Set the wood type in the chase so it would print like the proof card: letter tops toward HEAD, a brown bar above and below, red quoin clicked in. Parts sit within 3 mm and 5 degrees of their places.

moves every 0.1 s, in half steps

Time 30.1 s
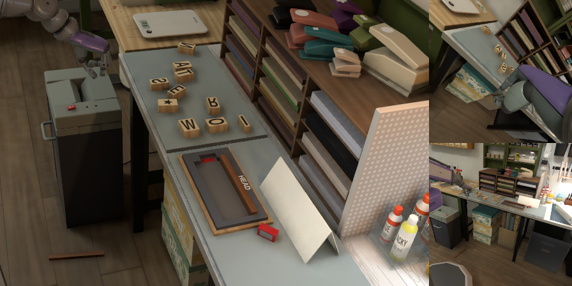C538 R441696568511599489593493535000t515538622i516559622m506536586r491531578l482532570e391639547

Ri500504501
Ri500499500
Ri500496499
Ri500495499
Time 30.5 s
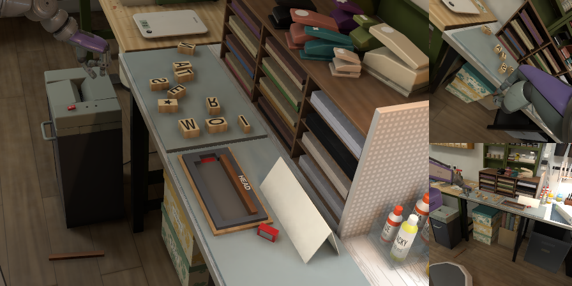C538 R440696568511599489593493535000t515538622i516560622m506536587r491531578l482532570e391639547

Ri501496499
Ri500498500
R500500498i501498500
R500504498i500499500
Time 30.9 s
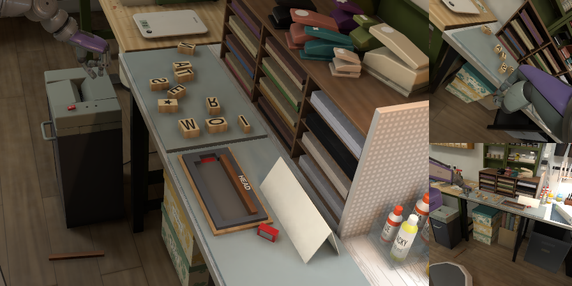C538 R440696568511599489593493535000t515538622i517556621m506536587r491531578l482532570e391639547

R500510498i501497499e500512500
R500518498t500503499i500498500
R500524498t501508497i501494498m500499498r500499498l501500499e500524502
R500528500t501512495i501491497m500498496r500499496l501499496e500530500
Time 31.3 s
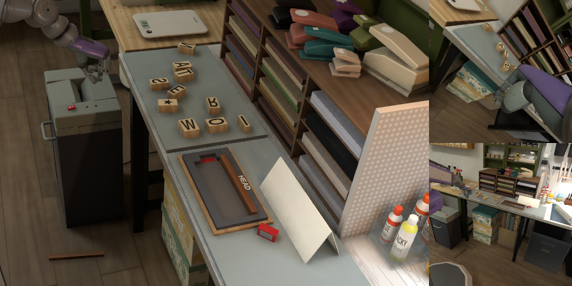C538 R440701568511599489593493535000t516541621i518553620m506536586r491531578l482532569e391643547

R500536500t500504499i500498500m500498496l502499496e498538502
R500540498m500498496r500499496l501499496e500540500
R500542498t500504499i500498499m500498496r500499496l501500497e500542500
R500536498t500506499m500498496r500499496e500538500
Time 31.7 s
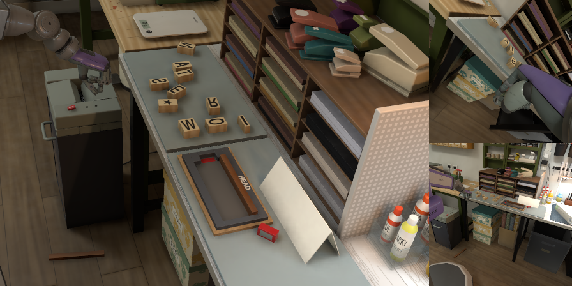C538 R441710568511599489593493535000t516540622i517553620m506535583r491530573l483531564e391652547

R500538498m500498496r500499496e500540500
R500544498m501498496r500500497e500546498
R500542498t500505498e500544500
R500540498e500542500
